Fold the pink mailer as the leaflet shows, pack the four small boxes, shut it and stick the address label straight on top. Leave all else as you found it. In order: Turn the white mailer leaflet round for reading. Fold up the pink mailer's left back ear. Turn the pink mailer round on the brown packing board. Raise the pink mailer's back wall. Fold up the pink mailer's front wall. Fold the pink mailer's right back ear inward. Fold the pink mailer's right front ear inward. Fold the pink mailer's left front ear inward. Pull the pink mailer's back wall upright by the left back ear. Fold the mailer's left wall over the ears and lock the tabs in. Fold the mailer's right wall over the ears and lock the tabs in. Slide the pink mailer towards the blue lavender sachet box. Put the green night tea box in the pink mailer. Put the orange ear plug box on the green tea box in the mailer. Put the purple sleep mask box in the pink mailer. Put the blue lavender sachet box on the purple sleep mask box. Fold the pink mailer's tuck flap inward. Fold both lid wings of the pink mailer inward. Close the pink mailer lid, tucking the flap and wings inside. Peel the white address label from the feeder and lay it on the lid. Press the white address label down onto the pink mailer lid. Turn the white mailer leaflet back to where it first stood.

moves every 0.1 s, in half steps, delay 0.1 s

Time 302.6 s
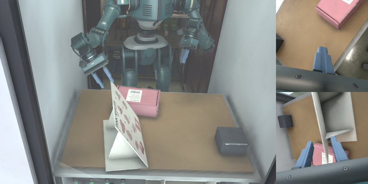C535 R474673510554582478416552488040e454652592 L568684585474582449465541584000e617688658

R530544488
R538556484
R533550485
R521532491
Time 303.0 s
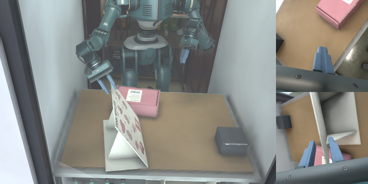C535 R480681507554582479416552488030e457654592 L569684585474582449465541584000e617688658

hold
hold
R500498500500500500470
hold
R500500500
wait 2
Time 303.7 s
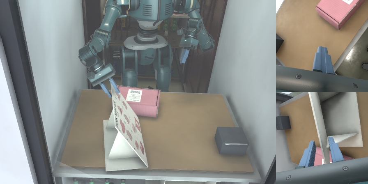C535 R481684507554582478416552488030e459654592 L568684585474582449465541584000e617688658

hold
hold
hold
hold
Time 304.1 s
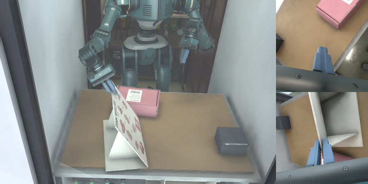C535 R481684507554582478416552488004e459654592 L568684585474582449465541584000e617688658

hold
hold
hold
hold
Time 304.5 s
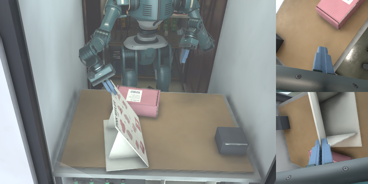C535 R481684507553582478415551488003e459655592 L568684586474582449465541584000e617688658

R501468498
R501438498
R499416496
R501418498
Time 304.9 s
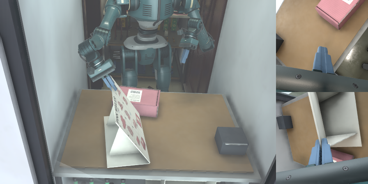C535 R481676506553582479415552488003e459651591 L568684585474582449465541584000e617688658

R499418498
R499426498
R499452498
hold
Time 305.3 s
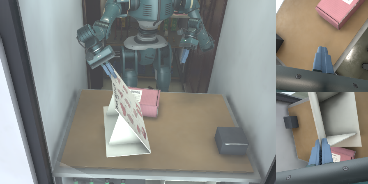C535 R481661506553582479415552488003e459642588 L568684585474582449465541584000e617688658

hold
hold
hold
hold
R502498501
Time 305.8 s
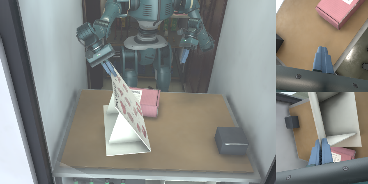C535 R481660506553582479415552488003e460640588 L568684585474582449465541584000e617688658

hold
R502496501
hold
R500498500
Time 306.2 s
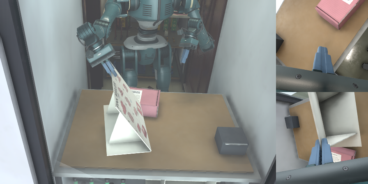C535 R481660506553582479415552488003e460640588 L568684585474582449465541584000e617688658

hold
R507498504498508499500
R523498515498524499500
R535500524499534498500
R540500528499536498500
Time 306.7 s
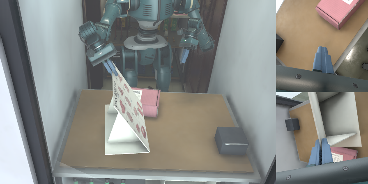C535 R483659507551582474414551494003e460647589 L568684585474582449465541584000e617688658

R539496525499534498500
R541496524499534498500
R540496520499536498500
R543498518499536498500
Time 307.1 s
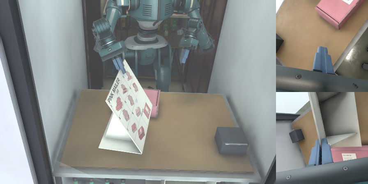C535 R491660513543582461416552517003e463660593 L568684585474582449465541584000e617688658

R543498516499536498500
R544498514501536498500
R542498512500536500500
R543498510498534499500
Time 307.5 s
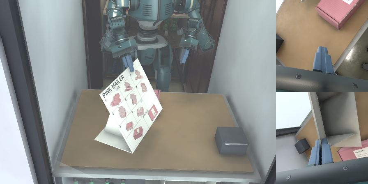C535 R500660516531582451424552539003e470666596 L568684585474582449465541584000e617688658

R543498508499534498500
R544498506499536498500
R543498504498536499500
R543498504498534499500
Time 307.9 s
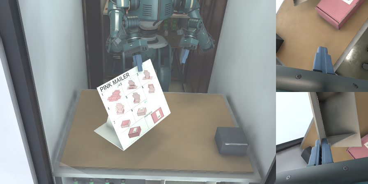C535 R509660518518582445437552557003e478668596 L568684585474582449465541584000e617688658

R541498501498534499500
R540498499498536499500
R538500496498536499500
R539498494498536499500
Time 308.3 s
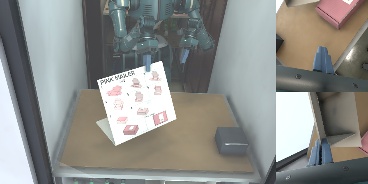C535 R518660518502582442454552572003e487666597 L568684585474582449465541584000e617688658

R537500494500536500500
R538498492500536500500
R536506489498536499500
R534516489498534499500
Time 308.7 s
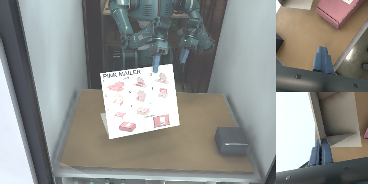C535 R525660517487582444475552582003e498660596 L568684585474582449465541584000e617688658

R530534488498534499500
R529552487498534501500
R524568490498526501500
R512576495500514500500
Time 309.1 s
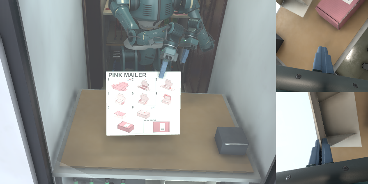C535 R532667514473582449497552585003e506653597 L568684585474582449465541584000e617688658

R502570499500504500500
R500550500
R499532502
R499520502
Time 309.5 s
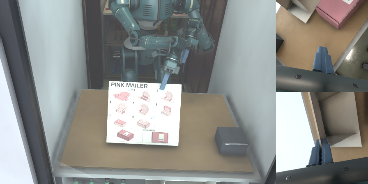C535 R534681513470582451503552585003e508656599 L568684585474582449465541584000e617688658

R498512499
R500502500
hold
R500498500499500502500
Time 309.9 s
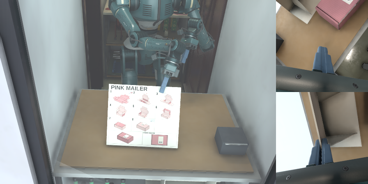C535 R534684513470582451503552585003e508658600 L568684585474582449465541584000e617688658

hold
R500498500
R498500501
R494500500
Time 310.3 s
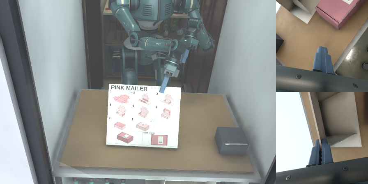C535 R534684513470582451502552585003e508657600 L568684585474582449465541584000e617688658

R488500499
R488500499
R492504500
R496508499
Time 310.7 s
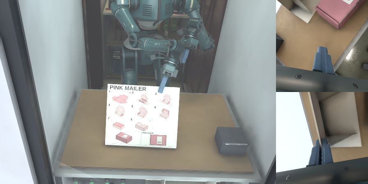C535 R532684513470582451502552585003e507659600 L568684585474582449465541584000e617688658

R500498500
hold
hold
hold
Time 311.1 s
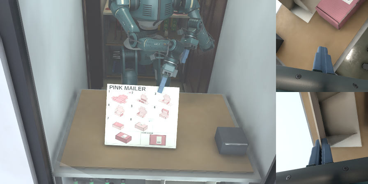C535 R532684513470582451502552585003e507659600 L568684585474582449465541584000e617688658

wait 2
R498500499
R498502499
R498506499500502500537
hold
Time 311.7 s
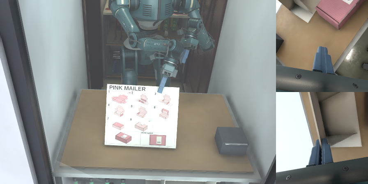C535 R532684513470582451502552585003e507659600 L568684585474582449465541584000e617688658

hold
hold
hold
hold
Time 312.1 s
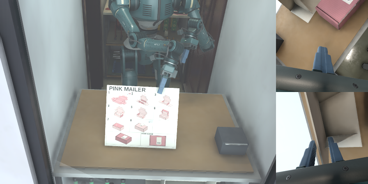C535 R531685513470582451503552585033e507659600 L568684585474582449465541584000e617688658

R501496502 L500500500500500500540
R508476515 L500500500500500500540
R517456528500498500510 L500500500500500500540
R521444537498496499500 L500500500500500500537
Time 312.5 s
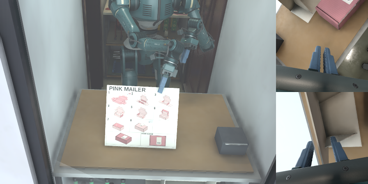C535 R532683514469582451503552585040e507659600 L568684585474582449465541584013e617688658

R516450538494492500500
R505466535486484498500
R493484531483478495500
R487492532481474495500
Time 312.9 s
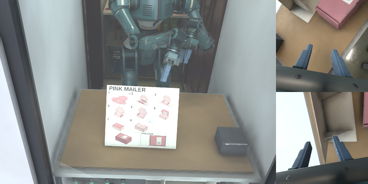C535 R535673522474579445498557582050e507664603 L569684585474582449465541584049e617688658

R489490532478472496500
R491490533478472496500
R491490533478474496500
R489490532478474496500e446550530
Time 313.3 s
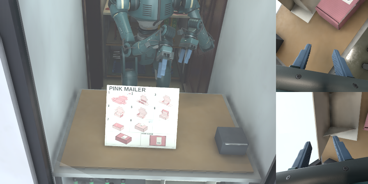C535 R533671529489570430485569571050e498679609 L568684585474582449465541584050e617688658

R491490531478474496500e444542528
R495494519487484496500
R498498508
hold
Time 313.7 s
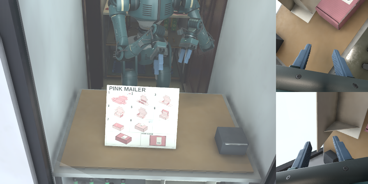C535 R531669535503560420476578558050e488687615 L568684585474582449465541584050e617688658

hold
R500498500500500500500
hold
R500500500
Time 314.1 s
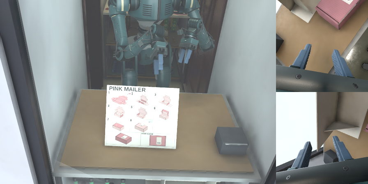C535 R531669535503560420476578558050e488687615 L568684585474582449465541584050e617688658

hold
hold
hold
hold
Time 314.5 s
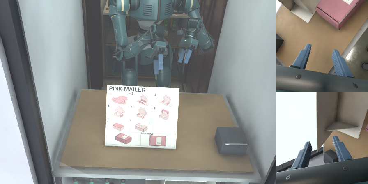C535 R531669535503560420476578558050e488687615 L568684585474582449465541584050e617688658

hold
hold
hold
hold
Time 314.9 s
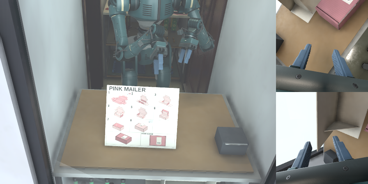C535 R531669535503560420476578558050e488688615 L568684585474582449465541584050e617688658

done
